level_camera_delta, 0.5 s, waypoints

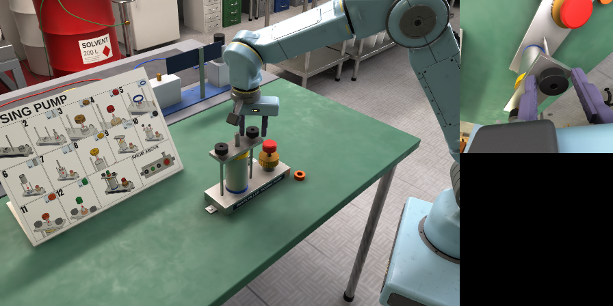R 38 513 788, 0 100 0, 100 0 -9, 41. Base. Camera 693, 0 59 80, 100 0 0

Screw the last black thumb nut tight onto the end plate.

R509499482499370500501 B500500500
